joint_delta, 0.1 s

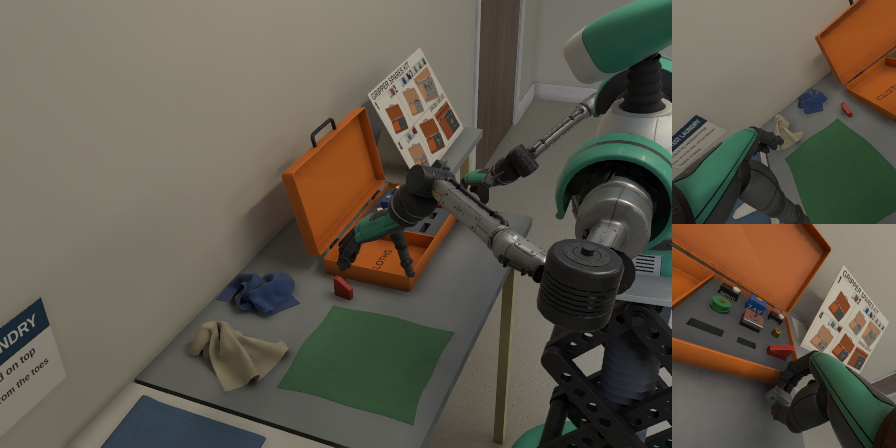R joints 46 80 -81 125 6 -62 100, 418 -333 835, 16 -7 -99, 91 -38 17, 18, tips 15 30 125, 24 62 126, 6 63 125, -10 40 66, -21 39 60. L joints 36 96 -27 134 72 -63 47, 412 301 1062, 0 0 -100, -100 2 0, 96, tips 15 12 123, 21 -106 124, 4 -106 125, -13 -107 122, -28 -104 102. Torso joints 299. Base. Camera -42 1355 1838, 39 -77 -51, -91 -42 -6

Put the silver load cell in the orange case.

R500499500499499500500499t500501500i500500500m500500500r500500500l500500500 B500500500
